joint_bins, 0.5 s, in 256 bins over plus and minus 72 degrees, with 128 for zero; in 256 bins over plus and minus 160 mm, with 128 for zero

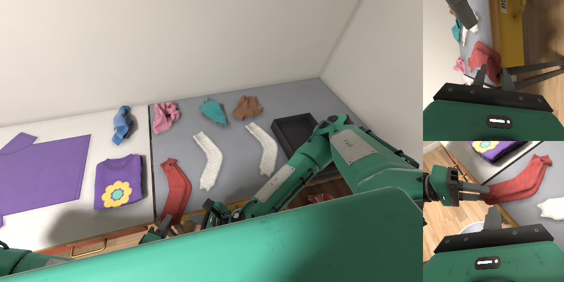R joints 58 31 -126 133 -18 -59 79, 283 15 864, 39 66 -64, 87 -50 1, 0. L joints 39 44 -123 127 -50 -73 12, 300 105 815, 76 -42 -49, -43 24 -87, 33. Torso joints 731. Base. Head -12 54. Camera 125 -15 1512, 57 -12 -81, -21 -98 0

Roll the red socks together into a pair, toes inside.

128 128 128 128 128 128 128 0 129 128 129 129 134 128 125 54 128 128 128 128 128 128
